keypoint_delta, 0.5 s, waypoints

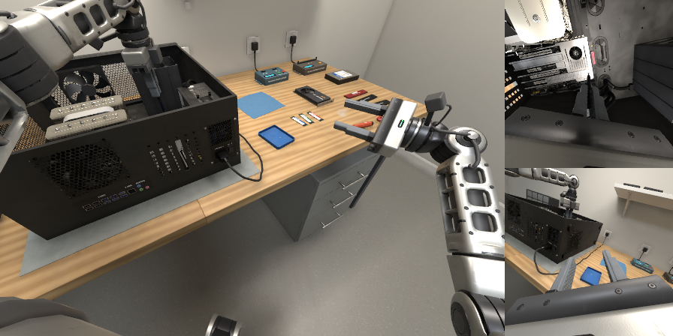R 213 243 409, -83 0 55, 47 -51 72, 50. L -279 255 561, 0 100 7, -11 -7 99, 8. Camera 409, 0 71 70, 100 0 0

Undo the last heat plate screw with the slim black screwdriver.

R500500501500501499500501499 L502504498485501480515499518
